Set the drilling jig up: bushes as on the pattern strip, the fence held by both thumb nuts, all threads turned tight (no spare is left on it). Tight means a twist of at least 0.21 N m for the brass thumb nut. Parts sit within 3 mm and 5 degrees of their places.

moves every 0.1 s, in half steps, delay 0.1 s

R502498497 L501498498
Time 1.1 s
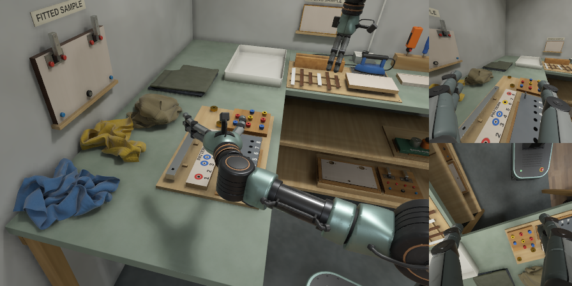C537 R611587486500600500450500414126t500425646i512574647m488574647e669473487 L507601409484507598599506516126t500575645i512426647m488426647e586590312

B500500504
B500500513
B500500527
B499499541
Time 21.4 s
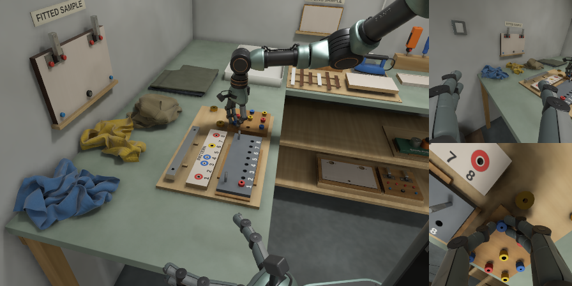C537 R529646480500600500449500586012t500485645i512513647m488515647e605571465 L505601316429507570570506571126t500575645i512426647m488426647e626590285

R503486499t500503499i500497499m500498499
R502474497t500510496i500492497m500494497
R501450487t500514495i500491497m500493497
R503430471
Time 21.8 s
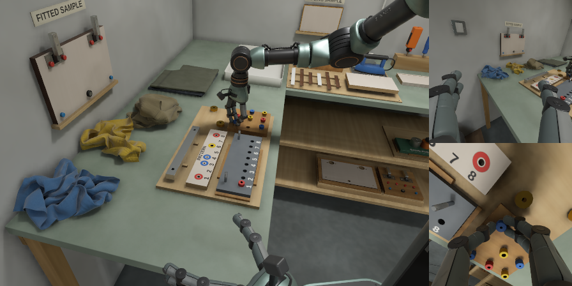C537 R529643479500600500449500586010t500486645i512512646m488513646e607569468 L505601316429507570570506571126t500575645i512426647m488426647e626590285

R505428447i500491497m500492497
R508444423
R505470404t500512494i500489496m500490496
R505488392t500513494m500489496
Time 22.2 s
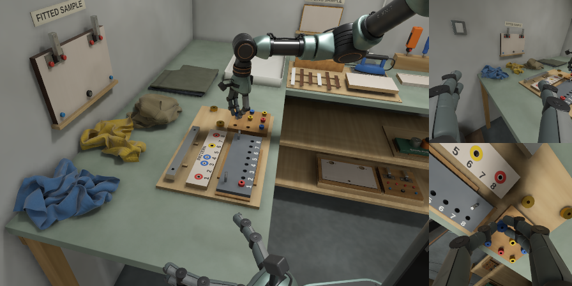C537 R530630467500600501449499586009t500487645i512512647m488513646e609570467 L505601316429507570570506571126t500575645i512426647m488426647e626590285

R506496386
R507498384
R507498384
R506500386t500510496i500491497m500491497
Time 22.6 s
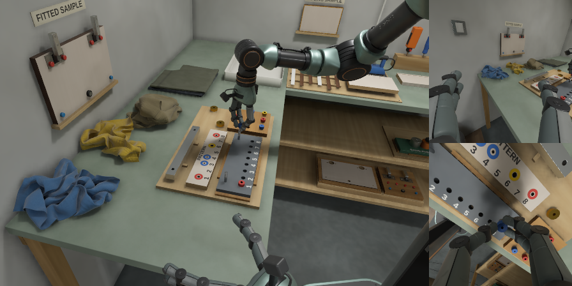C537 R531630444500600500449500586008t500487645i512512646m488513646e609581452 L505601316429507570570506571126t500575645i512426647m488426647e626590285

R507508388
R506522395i500491496
R505536415
R504546438
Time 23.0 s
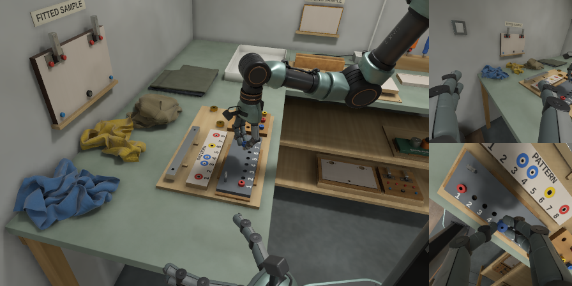C537 R532633422500600500449500586009t500487645i512512647m488513646e610589430 L505601316429507570570506571126t500575645i512426647m488426647e626590285

R504540465
R504524486
R502510497
hold
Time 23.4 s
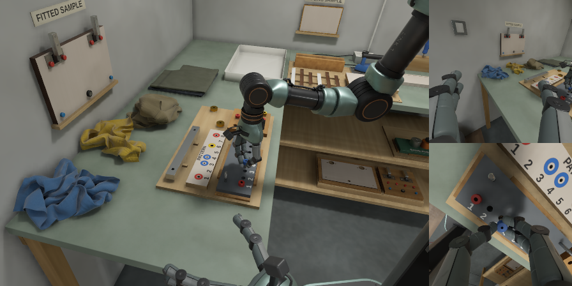C537 R532640415500600500449500586009t500487645i512512646m488513646e611590423 L505601316429507570570506571126t500575645i512426647m488426647e626590285

hold
hold
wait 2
R502498504
hold
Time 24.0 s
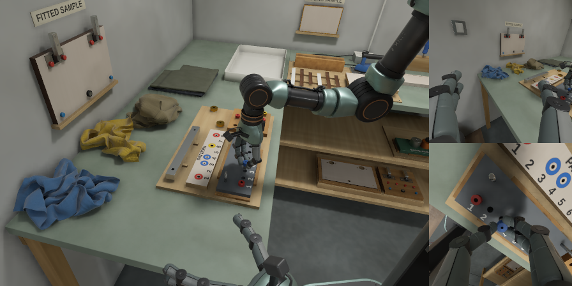C537 R532641415500600500449500586009t500487645i512512646m488513646e611590424 L505601316429507570570506571126t500575645i512426647m488426647e626590285

hold
hold
R503500499
R503504499
R503508499
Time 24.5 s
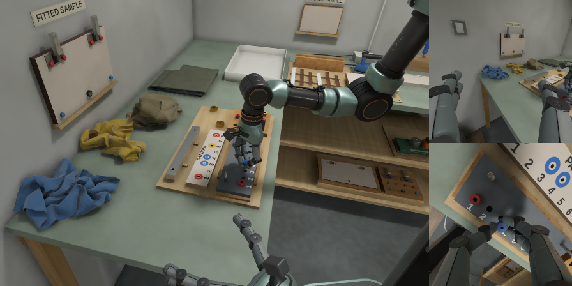C537 R532641415500600500449500586009t500487645i512512646m488513646e611590424 L505601316429507570570506571126t500575645i512426647m488426647e626590285

R501508498
R501508498
R502508501
R502510501
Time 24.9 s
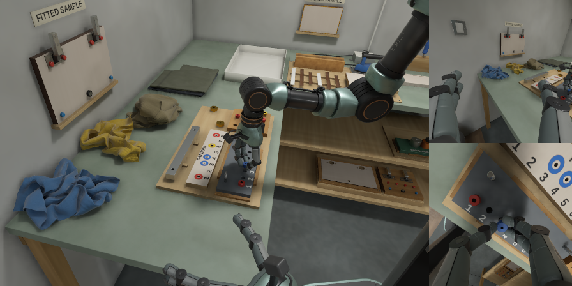C537 R532643415500600500449500586009t500487645i512512646m488513646e611590423 L505601316429507570570506571126t500575645i512426647m488426647e626590285

R502510501
R503508499
R503508499
R503506499
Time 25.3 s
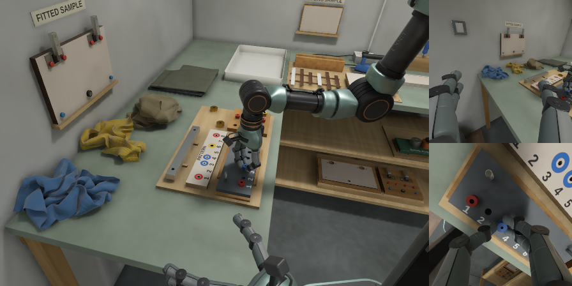C537 R532645415500600500449500586009t500487645i512511646m488513646e611591423 L505601316429507570570506571126t500575645i512426647m488426647e626590285

R502502501
hold
hold
R502500501t500505498i500496499m500495498
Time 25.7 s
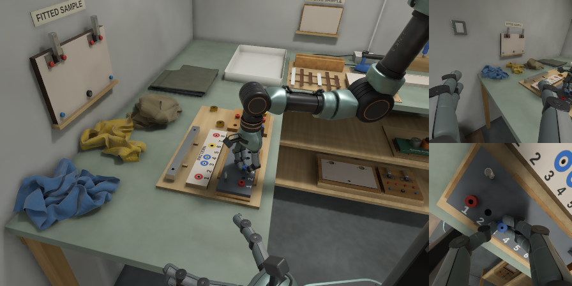C537 R532646415500600500449500586009t500487645i512511646m488513646e611591423 L505601316429507570570506571126t500575645i512426647m488426647e626590285

Rt500501500i500500501m500500501
Rt500499500i500502500m500502500
Rt500497500i500503500m500503500
R502490501t500496499i500504499m500504499
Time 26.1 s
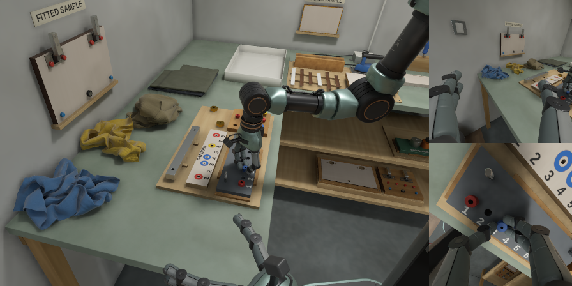C537 R532646415500600500449500586012t500485646i512513647m488515647e611590423 L505601316429507570570506571126t500575645i512426647m488426647e626590285

R502478504t500492500i500509500m500508500
R506462513t500492500i500509500m500508500
R513458526500498500500m500506500
R521468552
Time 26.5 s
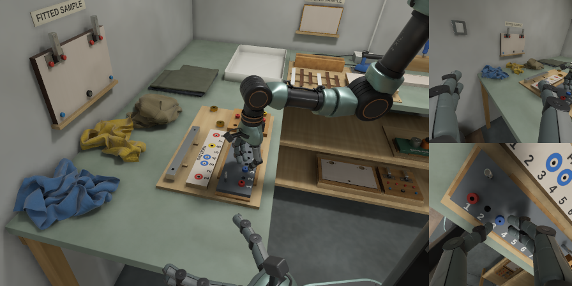C537 R533640418500600500449500586029t500477645i512522647m488523647e612590427 L505601316429507570570506571126t500575645i512426647m488426647e626590285

R528486572500498500500
R534496589500496500500
R537500596498494499500
R538498598500494500500
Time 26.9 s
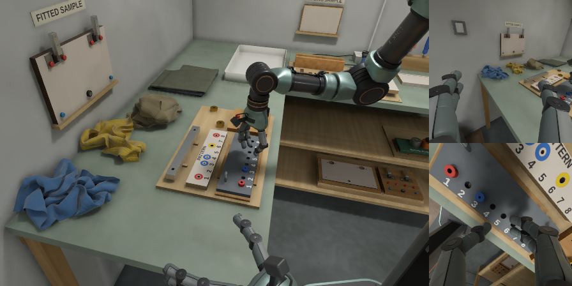C537 R539639435500600500447500584031t500476645i512523647m488524646e618585447 L505601316429507570570506571126t500575645i512426647m488426647e626590285

R538498601500494500500
R538498601500494500500
R538498601500496500500
R537498596500496500500
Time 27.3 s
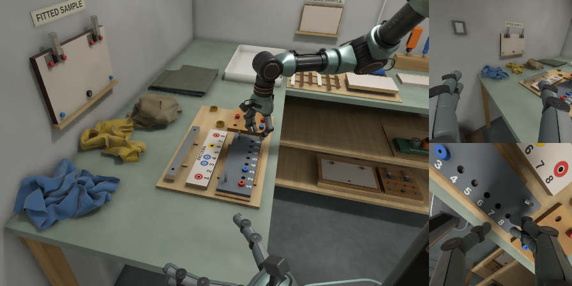C537 R547639456500600500443500582031t500476645i512523647m488524646e624570470 L505601316429507570570506571126t500575645i512426647m488426647e626590285

R535498587
R528502572500498500500
R522508554500498500500
R514514531
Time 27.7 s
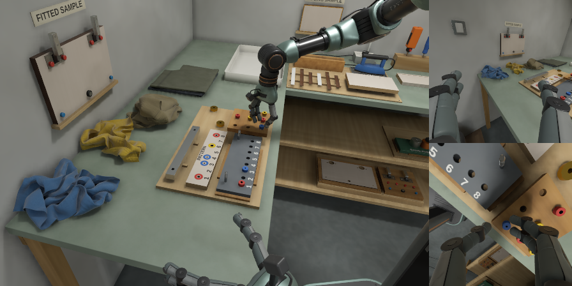C537 R552640472500600500442500581031t500476645i512523647m488524646e626555482 L505601316429507570570506571126t500575645i512426647m488426647e626590285

R510514515
R505508503
hold
hold
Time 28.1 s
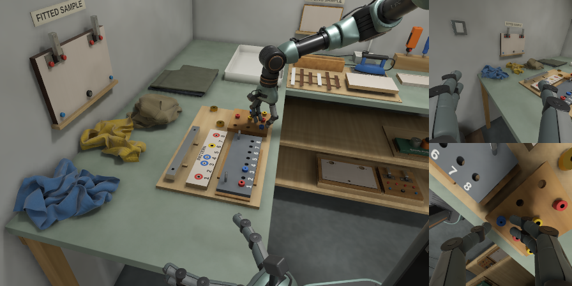C537 R553642474500600500442500581031t500476645i512523647m488524646e627555482 L505601316429507570570506571126t500575645i512426647m488426647e626590285

hold
R502498497
Rt500504500i500496500m500496500
R501506498t500505500i500495500m500495500
R501514498i500495500
R502518497t500505500i500495500m500495500
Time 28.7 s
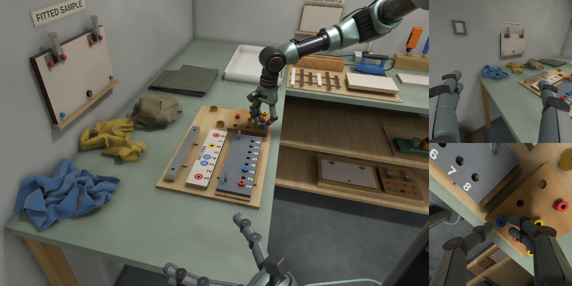C537 R553643474500600500441500581023t500480645i512519647m488520646e627558481 L505601316429507570570506571126t500575645i512426647m488426647e626590285

R504516498t500505500i500495500m500495500
R502508497501500503500t500505500i500495500m500495500
R501502498t500505500i500495500m500495500
R503498499t500505500i500495500m500495500
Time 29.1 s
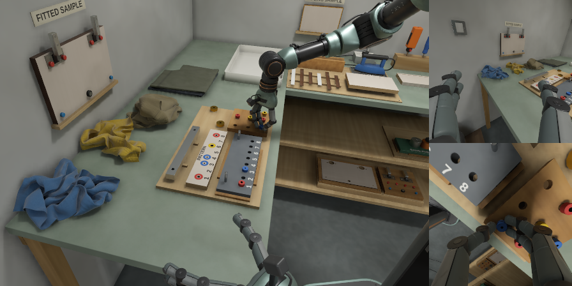C537 R553646474499600500442500581013t500485645i512514647m488515647e628560479 L505601316429507570570506571126t500575645i512426647m488426647e626590285

Rt500499500i500495500m500501500
Rt500504499i500497499m500497499
R501496498t500510496i500493497m500492497
R501486498t500514494i500492496m500490496
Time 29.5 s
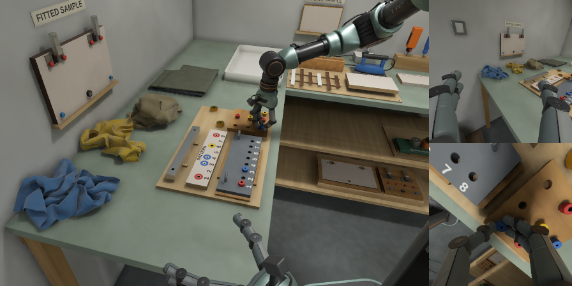C537 R553646474499600500442500581010t500486646i512512647m488514647e628560479 L505601316429507570570506571126t500575645i512426647m488426647e626590285

R500474496
R498458487i500491496m500490496
R495448474t500512495
R484460449i500490496
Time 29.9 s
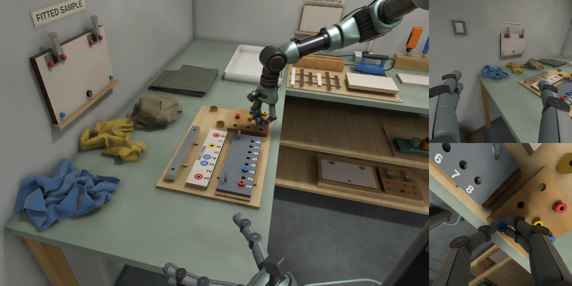C537 R552639471499600500442499581009t500487645i512512646m488513646e627554483 L505601316429507570570506571126t500575645i512426647m488426647e626590285

R475480428
R467492406t500513494m500489496
R464496395
R463498393
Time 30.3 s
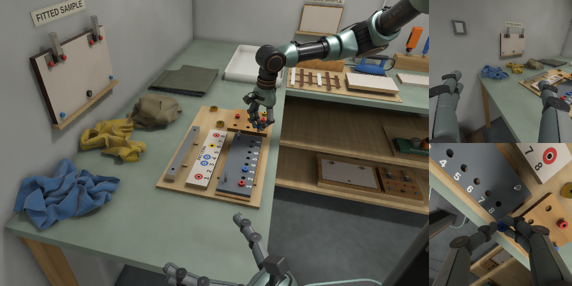C537 R546636454499600500442500581008t500487645i512512646m488513646e624571469 L505601316429507570570506571126t500575645i512426647m488426647e626590285

R461498392t500514494i500489496
R462498394m500488496
R465500401
R472506417i500488495m500488495
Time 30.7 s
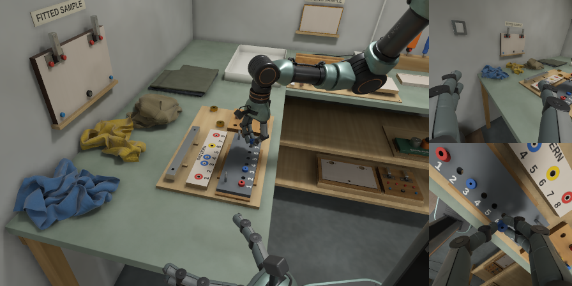C537 R538636432499600500442500581008t500487645i512512647m488513647e616586444 L505601316429507570570506571126t500575645i512426647m488426647e626590285

R479514437t500515493m500487495
R489518463
R496518484
R500512496t500516493i500487495
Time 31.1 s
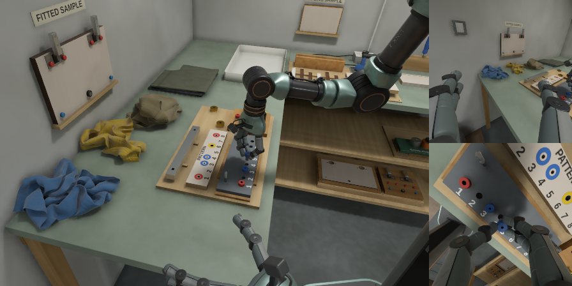C537 R534640423500600500442500581008t500487645i512512646m488513647e613589432 L505601316429507570570506571126t500575645i512426647m488426647e626590285

hold
hold
hold
R503500499
R504504500
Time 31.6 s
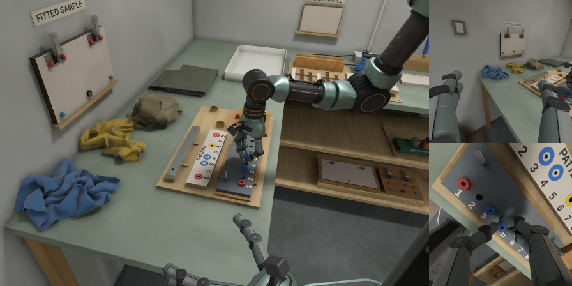C537 R534641423499600500442499581008t500487645i512512647m488513647e613589432 L505601316429507570570506571126t500575645i512426647m488426647e626590285

R504508500
R502508501
R502510501
R502508501
